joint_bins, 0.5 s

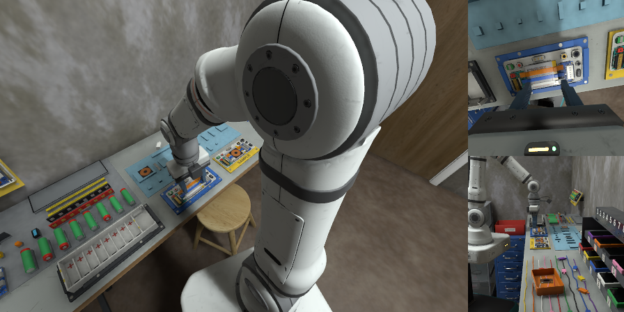R joints -17 1 133 0 46 1, 380 99 43, 0 0 -100, 29 -96 0, 57. Torso joints 349. Camera -3 120 557, 63 -26 -73, -38 -92 0

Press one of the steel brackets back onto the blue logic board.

142 152 97 128 136 186 132 128
